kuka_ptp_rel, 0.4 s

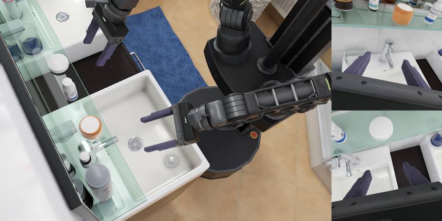R joints -28 21 -22 69 -16 66 8, 647 -211 1229, 48 0 -88, -1 -100 0, 78. L joints -34 5 -20 111 -11 13 -7, 628 88 1192, 77 -33 -54, -38 -93 3, 78. Torso joints 574. Camera 824 317 2039, -30 -29 -91, -85 51 12

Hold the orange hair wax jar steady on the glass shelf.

R: PTP_REL {A1 -0.41, A2 -0.55, A3 -0.02, A4 -1.74, A5 -1.78, A6 -7.12, A7 0.81}
L: PTP_REL {A1 -12.97, A2 4.67, A3 -10.48, A4 5.67, A5 15.00, A6 -27.28, A7 -12.33}
